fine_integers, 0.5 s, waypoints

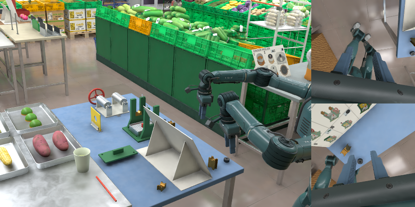R 605 -91 1107, 1 1 -100, 50 -87 0, 31. L 392 262 1163, -14 -9 -99, 52 -86 0, 42. Base. Camera 221 1481 1861, 35 -85 -40, -92 -39 3
60472,-9110,110749,-30302,-8138,-255,3105,39180,26220,116291,29738,8275,-2472,4166,0,0,0

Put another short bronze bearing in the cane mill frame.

60677,-8892,110611,-30317,-8147,-198,3105,39416,26444,116118,29716,8272,-2528,4166,7031,5995,-518
